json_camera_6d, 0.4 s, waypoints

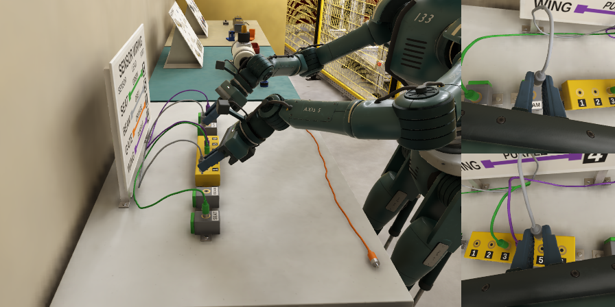R -69 -98 1198, -73 68 8, -30 -42 85, 14. L -58 22 964, -74 52 43, 19 -45 87, 14. Base. Camera 568, 0 -89 -45
{"right": {"position": [-0.069, -0.098, 1.198], "rotation": [-0.618, -0.596, -0.513, -0.302, -0.422, 0.855], "gripper": 0.014}, "left": {"position": [-0.058, 0.022, 0.964], "rotation": [-0.645, -0.728, -0.233, 0.191, -0.449, 0.873], "gripper": 0.014}, "base": [0.000, 0.000, 0.000]}

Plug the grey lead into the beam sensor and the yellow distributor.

{"right": {"position": [-0.064, -0.074, 1.211], "rotation": [-0.619, -0.594, -0.513, -0.303, -0.422, 0.854], "gripper": 0.000}, "left": {"position": [-0.054, 0.045, 0.977], "rotation": [-0.645, -0.728, -0.232, 0.192, -0.449, 0.873], "gripper": 0.000}, "base": [0.001, 0.000, 0.000]}
